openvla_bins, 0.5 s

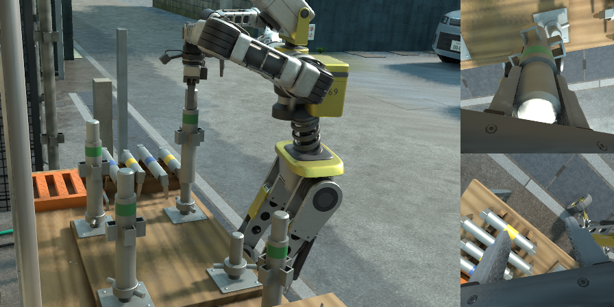R -69 -310 1938, 2 86 52, 98 9 -19, 64. L -120 -154 1540, -7 94 33, -2 -34 94, 37. Base. Camera 814, 6 -94 -34

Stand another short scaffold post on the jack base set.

128 128 128 128 128 128 148 123 111 160 126 147 136 63 128 128 128
